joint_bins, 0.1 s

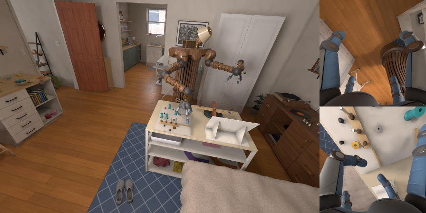R joints 60 85 -96 76 87 -84 -61, 715 -530 960, -1 1 -100, 22 97 1, 49, tips 0 -35 165, 146 0 157, 0 34 163, -142 0 161. L joints 7 87 84 126 -92 -96 30, 249 665 1080, 0 0 -100, 95 -31 0, 195, tips 0 110 179, 110 0 179, 0 -110 179, -110 0 179. Torso joints 349. Base. Camera 1700 -1247 1790, -78 34 -53, 37 93 6

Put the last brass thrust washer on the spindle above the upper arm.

128 128 127 117 130 129 115 58 128 127 129 126 128 130 128 126 126 129 128 129 128 129 126 128 126 127 128 255 128 128 128 128 128 128 128 128 128 128 128 128 124 128 128 128
